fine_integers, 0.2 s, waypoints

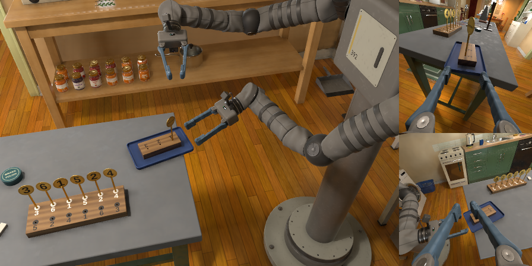R 653 -170 1054, 7 91 -42, 100 -8 0, 25. L 610 -100 842, 91 24 -34, 26 -97 0, 76. Camera 740 779 1693, -12 -71 -69, -98 18 -2
65254,-16981,105439,-15931,-14639,-10201,2500,61026,-9965,84207,-24353,-3191,-17114,7597

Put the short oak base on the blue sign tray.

65258,-16967,105429,-15931,-14638,-10201,2500,61282,-9875,84229,-24346,-3210,-17104,7597
